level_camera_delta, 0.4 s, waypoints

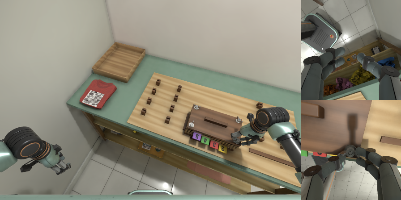R 432 699 257, 0 100 0, 99 0 -16, 19, tips 0 -19 146, 12 17 146, -12 18 147. L -362 653 148, 0 100 0, -61 0 79, 23, tips 0 21 146, 12 -19 147, -12 -20 147. Base. Head 0 54. Camera 1641, 0 81 58, 100 0 0

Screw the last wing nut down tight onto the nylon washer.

R499500500500533500501t500501499i500502500m500500500 L501500500500500500501t500500499i500500500m500501499 B500500500
